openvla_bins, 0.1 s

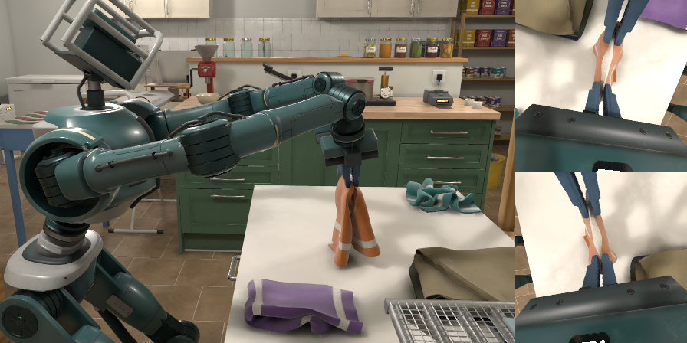R 209 21 1043, 18 75 63, 98 -18 -7, 6. L 211 -6 1129, 18 98 -3, -98 18 8, 8. Base. Camera 1312, 0 -96 -28

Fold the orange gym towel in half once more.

123 130 129 128 128 127 10 123 130 129 128 128 128 10 128 128 128
